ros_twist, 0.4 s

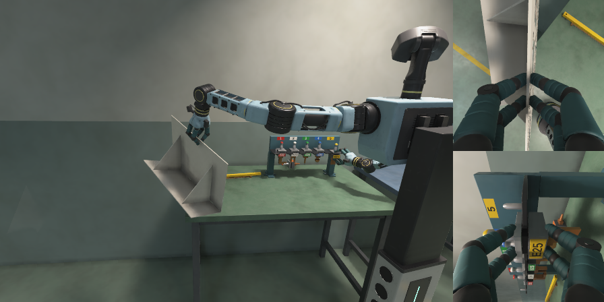R 615 -210 192, 99 16 -1, -1 -2 -100, 35, tips 19 -23 130, 19 29 131, -19 28 131, -19 -23 131. L 370 754 408, 36 10 -93, 47 -88 8, 0, tips 19 8 130, 19 -5 130, -19 -6 130, -19 7 130. Base. Camera -654 902 697, 92 -26 -31, -26 -97 3

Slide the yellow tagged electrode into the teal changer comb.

right_twist: {linear: {x: 0.079, y: -0.013, z: -0.002}, angular: {x: 0.00, y: 0.00, z: 0.00}}
right_gripper: {position: 0.020}
right_thumb: {thumb_x: 0.000, thumb_y: 0.000, thumb_z: 0.000}
right_index: {index_x: 0.000, index_y: 0.000, index_z: 0.000}
right_middle: {middle_x: 0.000, middle_y: 0.000, middle_z: 0.000}
right_ring: {ring_x: 0.000, ring_y: 0.000, ring_z: 0.000}
left_twist: {linear: {x: 0.001, y: 0.000, z: 0.000}, angular: {x: 0.00, y: 0.00, z: 0.00}}
left_gripper: {position: 0.000}
left_thumb: {thumb_x: 0.000, thumb_y: 0.000, thumb_z: 0.000}
left_index: {index_x: 0.000, index_y: 0.000, index_z: 0.000}
left_middle: {middle_x: 0.000, middle_y: 0.000, middle_z: 0.000}
left_ring: {ring_x: 0.000, ring_y: 0.000, ring_z: 0.000}
cmd_vel: {linear: {x: 0.000, y: 0.000}, angular: {z: 0.000}}
